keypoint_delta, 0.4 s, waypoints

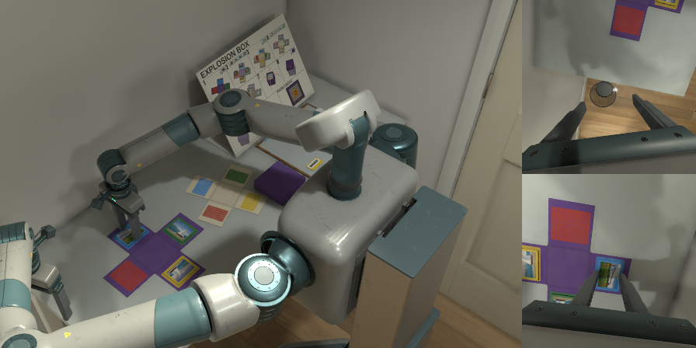R -376 1409 1107, 0 100 0, -77 0 63, 49. L -519 1312 799, 0 100 0, 94 0 -34, 110. Base. Camera 1431, 0 73 68, 100 0 0

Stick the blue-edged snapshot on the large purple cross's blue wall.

R500505500490500508512500490 L500500500 B500500500
